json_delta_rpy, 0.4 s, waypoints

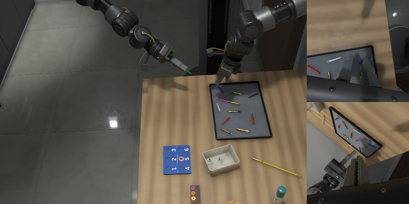R 534 -93 153, 14 81 -57, -57 -41 -72, 3. L 530 47 99, -6 -33 -94, -98 19 -1, 22. Camera 1509 87 1106, -62 -21 -75, -20 97 -10

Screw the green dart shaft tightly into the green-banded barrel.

{"right": {"position": {"x": 0.2, "y": 0.2, "z": -0.2}, "grip": 0.00}, "left": {"position": {"x": -13.3, "y": 62.5, "z": -27.9}, "rotation": {"roll": 15.1, "pitch": -2.7, "yaw": -1.2}}}
